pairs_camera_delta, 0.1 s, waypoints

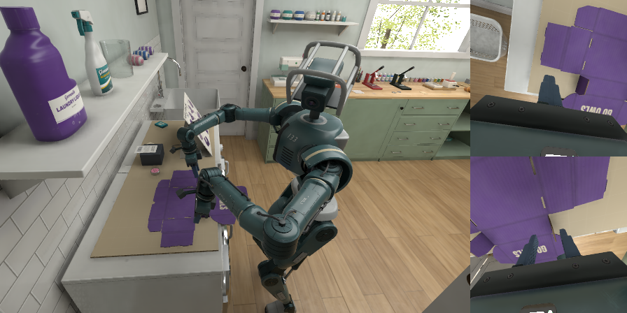R -187 76 1166, 14 82 55, -9 -54 84, 44. L -142 234 887, -30 80 52, -9 -56 82, 0. Base. Camera 1671, 4 -83 -55

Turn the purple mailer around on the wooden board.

R: position x=-2 y=+1 z=-2 rotation rx=+0.5 ry=+3.0 rz=-4.6 | L: position x=+0 y=+0 z=+0 rotation rx=+0.7 ry=-0.2 rz=+0.0 | base forward=+0 left=-1 turn_left=+0.0
